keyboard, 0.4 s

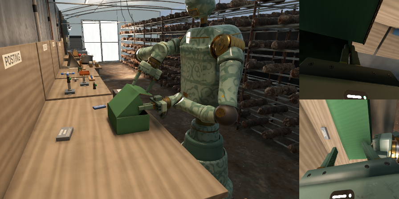R -44 242 982, -49 86 -14, 82 51 27, 72. L -45 331 917, -92 4 -39, 39 2 -92, 5. Base. Camera 457, 0 30 95, 100 0 0

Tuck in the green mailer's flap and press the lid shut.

L> d42 s16 i3 l3 z8
